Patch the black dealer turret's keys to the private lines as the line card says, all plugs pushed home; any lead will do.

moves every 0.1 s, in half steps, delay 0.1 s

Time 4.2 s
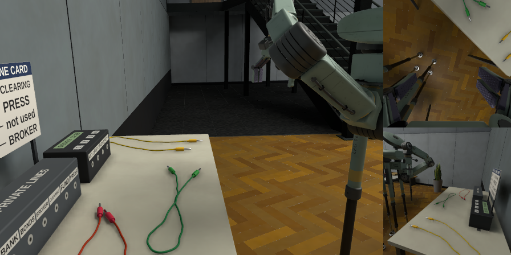C515 R567531507494600500435495576120e557504423

hold
B503499495
B512497483
B523493467
B534490453
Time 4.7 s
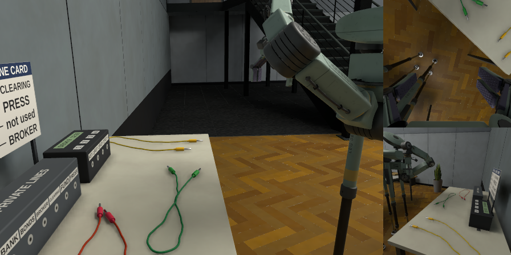C515 R565531510493600501438495578120e554504426

B541487442
B544486437
B546485434
B544485436
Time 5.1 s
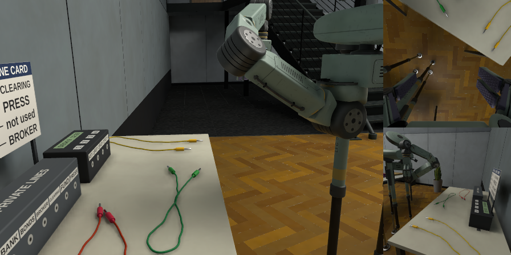C515 R553531529494600502453495588120e530504446

B538487445
B530491457
B520494471
B508498487
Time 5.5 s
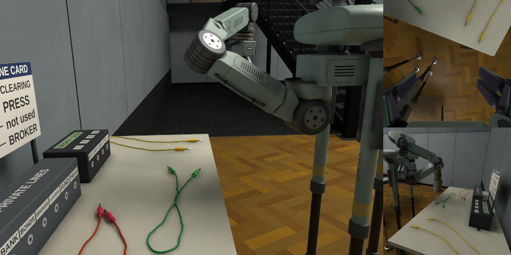C515 R546532547494600502467496594120e509503471

hold
hold
hold
hold
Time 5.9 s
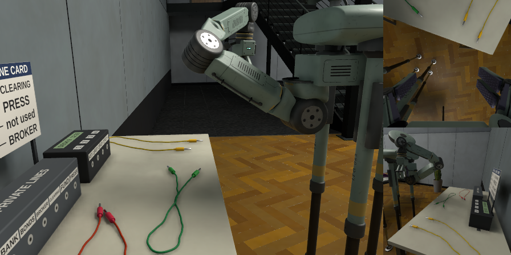C515 R546531548494600503468495595120e506503474

hold
hold
R490506487500504500460
R479514469499508502460
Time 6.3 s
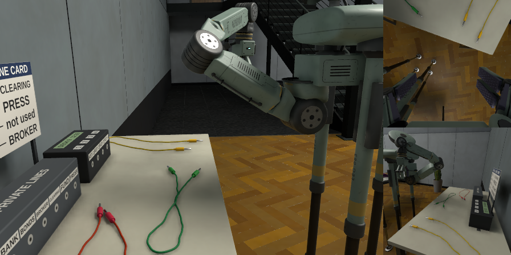C515 R546532548494600503468495595120e506504474

R461524447497512503460
R447532428499516504460e494540412
R441536418499520504460e510536387
R439534416498520506460e531524378
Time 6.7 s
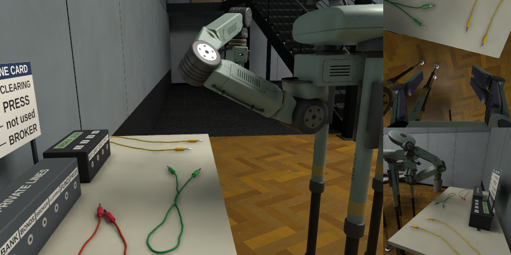C515 R536538535492600503478495598096e504511462

R439534419496520505460e548514379
R439536416496520505460e562512375
R439536416499520504460e572512383
R441536418498520506500e579512394
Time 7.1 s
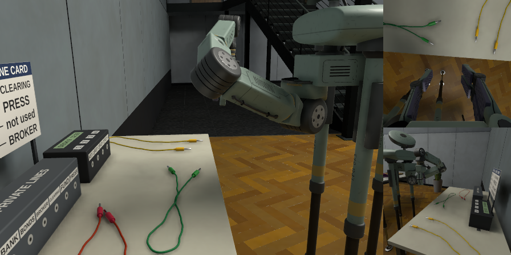C515 R523545517489599503493496600059e513516435

R439536416498522506500e576522407
R439534419499520504500e576524420
R439536419499520504500e581520427
R439536416499520507500e583518436
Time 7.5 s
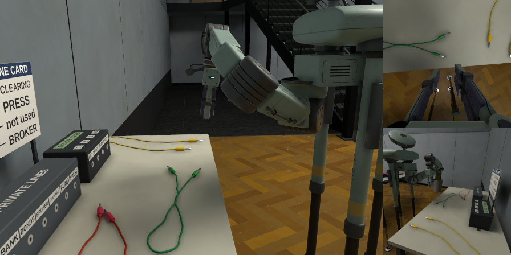C515 R509553499487599504509497600033e530520414

R439536416499522507500e573528446
R441536418499522507500
R439536419499520507500e548544464
R439536419501520506500e550530471
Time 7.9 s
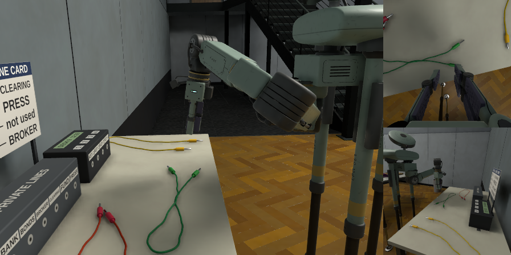C515 R496561481484598507525497597033e545528402

R438536418501520506500e542538475
R438536418499520507500
R438536421499520507500
R438534421501520506500
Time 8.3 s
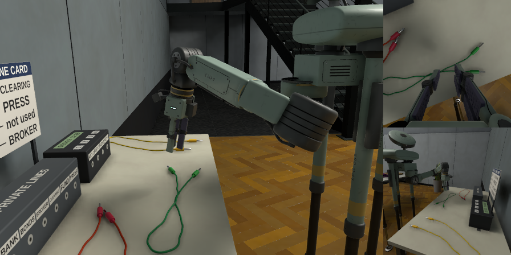C515 R483569463481598510539498592033e554537396

R439534419501520506500
R438536418501520506500
R439536419501520506500
R438536421501520506500
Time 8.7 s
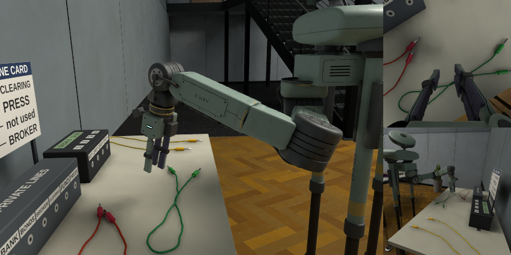C515 R470577445480597515553498585033e556547394

R437536420501520506500
R438536421501520506500
R441536423502520504500
R442534426502518504500
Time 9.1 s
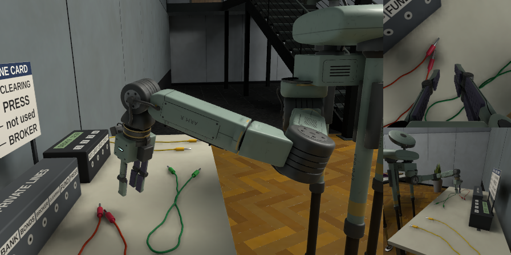C515 R457585427479596519565499576033e554553395

R453526444501514506500
R468516466499510504500
R486506486
R494500498
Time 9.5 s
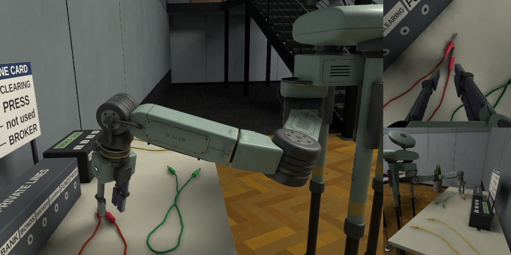C515 R448590416479595522572500569033e548556397

hold
hold
R501504506502506501494
R502508510502514501500
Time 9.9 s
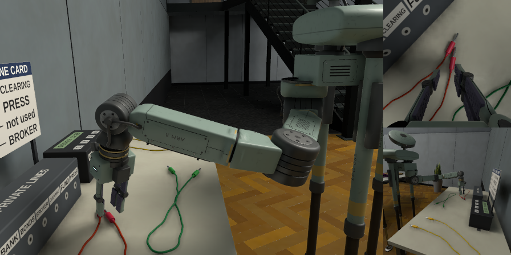C515 R448590416479595522573500569033e548555397

R503514515500520500500
R501520521500524500500
R496528520501518498500
R494532516501510498500
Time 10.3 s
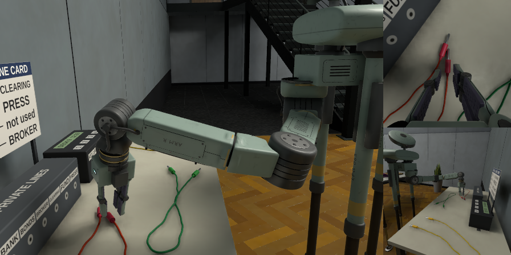C515 R448594420482595526582500557027e547557397

R495526509
R497516503
hold
R500502500
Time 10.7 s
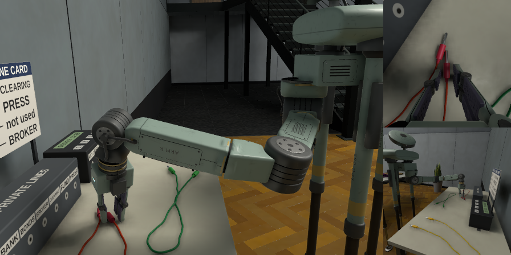C515 R447599421483595526584499555027e545560398

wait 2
R500502500
R500504500
R500504500
hold
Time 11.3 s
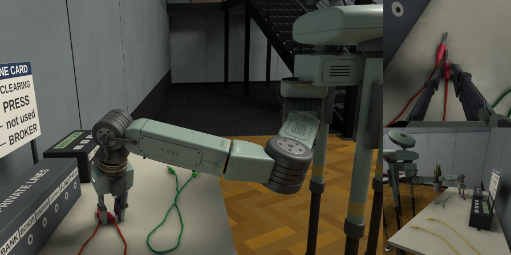C515 R447599421483595526584500555027e546560398

hold
R502502501500500500474
hold
R502500501
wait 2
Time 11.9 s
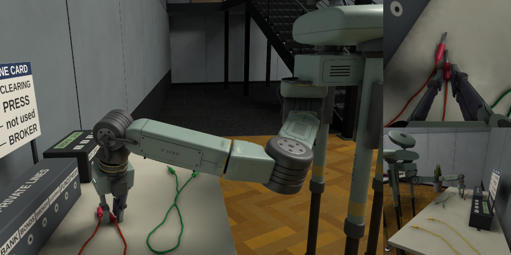C515 R448599422483595526584499555015e546560398

hold
hold
R500492500500498500500
R500484497500492500500
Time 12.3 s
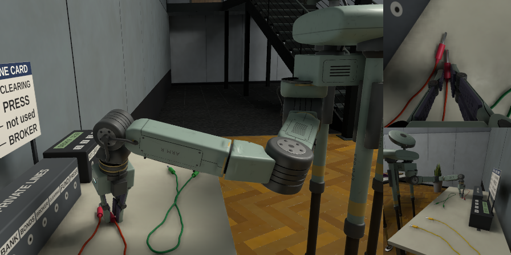C515 R448599422483595526584500555014e546560398

R498470493500482500500
R493460486500474500500
R489454478500468500500
R486458473500466500500
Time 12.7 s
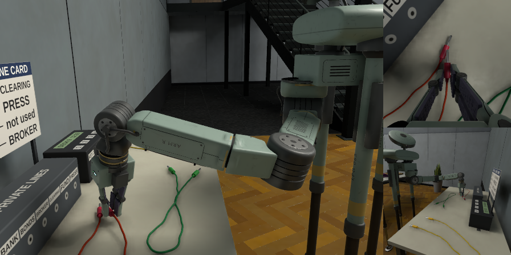C515 R447593420480595524576500564014e546557398

R484470469499464502500
R484482469500464503500e500494500
R484492469500464500500
R484498469500464500500
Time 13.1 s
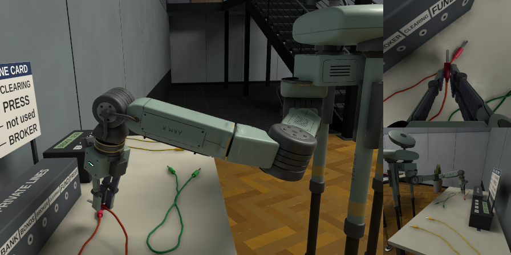C515 R444586414474595518557500582014e546553397

R484502469500464500500
R484500469499466502500
R481504469499464502500
R480506474500464500500
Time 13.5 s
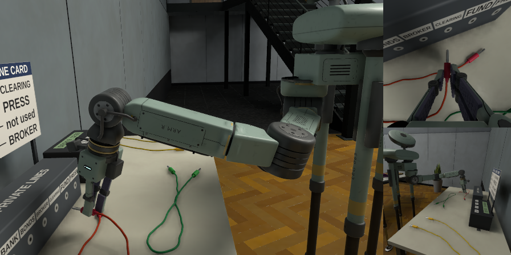C515 R440586407470595511533500594014e546552398

R480510481500466500500
R485510487499468502500
R489508494499474502500
R494504498500484500500
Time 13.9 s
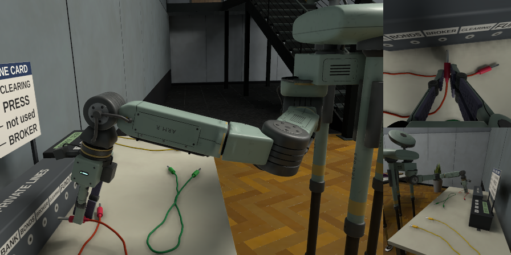C515 R436588402468595503507500600014e544551399

R497502500500492500500
hold
hold
hold
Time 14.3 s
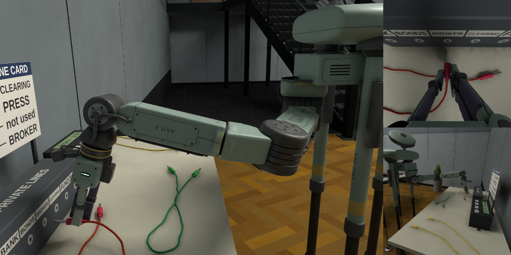C515 R435589402468595500499500600014e543551399

hold
R497500500
R492500501
R484500500
R480500499498498499500
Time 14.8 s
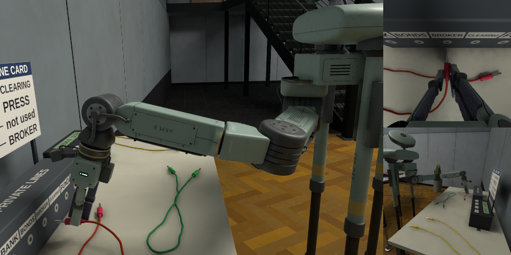C515 R434589402468595500499500600014e542551399

R479500501
R479500501500500500500
R483500499
R490498500
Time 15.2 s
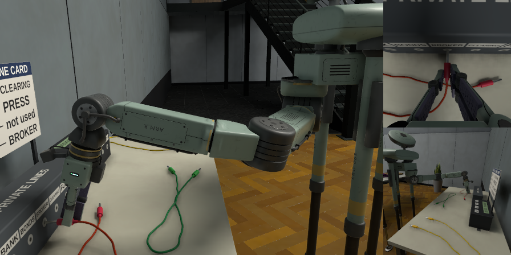C515 R429589402468595500499500600014e538550402

R494500501
hold
hold
hold
R497500500
